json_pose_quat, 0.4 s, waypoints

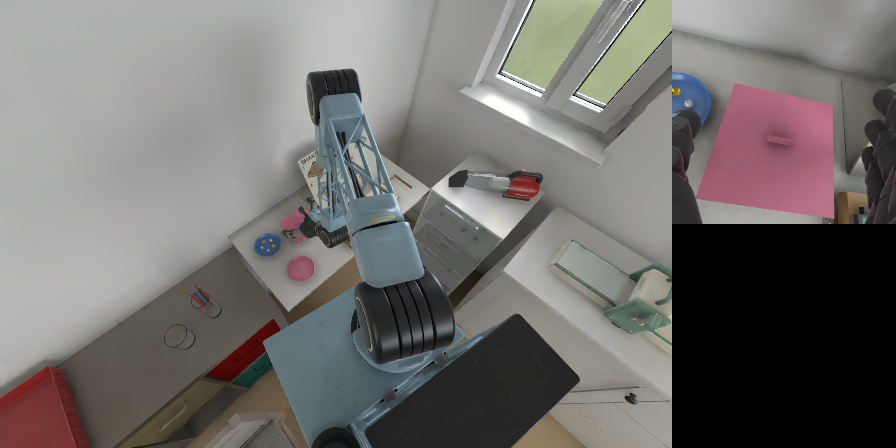R 664 -59 120, 81 14 -58, 28 -95 16, 150, tips 0 -88 176, 30 85 178, 0 86 178, -30 91 178. Camera -1 167 1134, 46 -28 -84, -52 -85 0
{"arm": {"position": [0.664, -0.059, 0.120], "rotation": [0.005, 0.873, 0.161, 0.460], "gripper": 0.150, "thumb": [0.000, -0.088, 0.176], "index": [0.030, 0.085, 0.178], "middle": [0.000, 0.086, 0.178], "ring": [-0.030, 0.091, 0.178]}}

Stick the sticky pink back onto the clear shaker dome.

{"arm": {"position": [0.676, -0.057, 0.093], "index": [0.030, 0.086, 0.178], "ring": [-0.030, 0.087, 0.178]}}
